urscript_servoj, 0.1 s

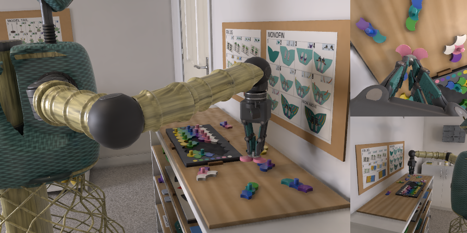R joints 98 68 88 107 -86 -95 -14, 691 -424 95, 0 -1 -100, -80 60 -1, 12. Torso joints 529. Base. Camera 329 -1420 479, 12 96 -26, 99 -13 -5
servoj([1.7127, 1.1917, 1.5342, 1.8651, -1.5039, -1.6539, -0.2500])
rq_move(228)
set_torso([0.529])
set_base([0.000, 0.000, 0.0000])

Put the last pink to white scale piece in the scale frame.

servoj([1.6949, 1.1419, 1.5592, 1.9302, -1.4868, -1.6510, 0.0938])
rq_move(255)
set_torso([0.528])
set_base([0.000, 0.000, 0.0003])
